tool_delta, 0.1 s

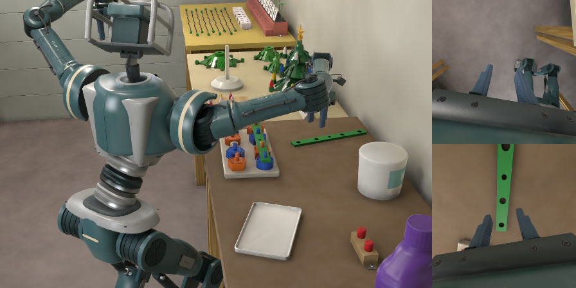R 328 783 1732, -1 100 0, 59 1 -81, 44. L -419 579 2072, -1 100 0, 83 0 -56, 40. Base. Camera 862, -1 45 89, 100 1 0

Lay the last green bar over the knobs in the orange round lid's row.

R531508512499501518500 L500500500 B500500500
